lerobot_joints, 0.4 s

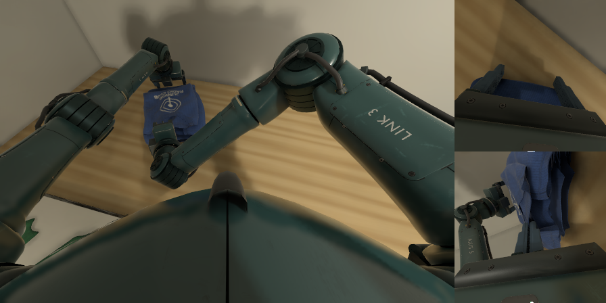R joints 92 -18 -124 93 -163 80 36, 464 181 96, 89 30 -33, -33 -7 -94, 2. L joints 70 12 -52 35 -144 63 31, 744 231 61, 53 10 -84, 19 -98 0, 95. Torso joints 342. Base. Head 0 54. Camera 102 0 479, 58 0 -81, 0 -100 0
{"right_j1.pos": 92.3, "right_j2.pos": -17.6, "right_j3.pos": -124.4, "right_j4.pos": 92.8, "right_j5.pos": -162.8, "right_j6.pos": 79.8, "right_j7.pos": 36.0, "right_grip.pos": 2, "left_j1.pos": 69.7, "left_j2.pos": 12.0, "left_j3.pos": -52.1, "left_j4.pos": 35.3, "left_j5.pos": -144.2, "left_j6.pos": 62.7, "left_j7.pos": 30.8, "left_grip.pos": 86, "t1.pos": 341.8, "forward.pos": 0.0, "left.pos": 0.0, "turn_left.pos": 0.0, "pan.pos": 0.1, "tilt.pos": 54.4}

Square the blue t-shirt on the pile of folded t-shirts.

{"right_j1.pos": 92.3, "right_j2.pos": -17.9, "right_j3.pos": -124.3, "right_j4.pos": 94.1, "right_j5.pos": -162.8, "right_j6.pos": 81.3, "right_j7.pos": 36.3, "right_grip.pos": 0, "left_j1.pos": 67.4, "left_j2.pos": 14.9, "left_j3.pos": -52.5, "left_j4.pos": 42.8, "left_j5.pos": -144.8, "left_j6.pos": 65.6, "left_j7.pos": 33.7, "left_grip.pos": 86, "t1.pos": 341.8, "forward.pos": 0.2, "left.pos": 0.1, "turn_left.pos": 0.0, "pan.pos": 0.0, "tilt.pos": 54.4}
